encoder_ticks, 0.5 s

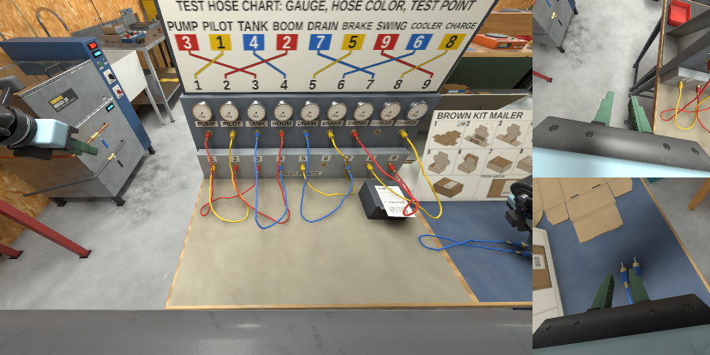R joints 111 78 -121 79 -119 74 -68, 387 -724 60, -11 -56 -82, -98 17 1, 27. L joints 141 80 -117 114 -102 65 -145, 503 439 259, 57 1 -82, 0 -100 -1, 27. Torso joints 479. Base. Head 0 47. Camera 143 0 550, 68 0 -73, 0 -100 0
3308,2935,676,2944,689,2895,1276,27,3652,2963,715,3341,887,2793,404,27,479,0,0,2048,2048,2582

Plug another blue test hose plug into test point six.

3292,2925,665,2929,693,2867,1283,27,3649,2962,713,3340,886,2790,404,27,480,0,0,2048,2048,2581
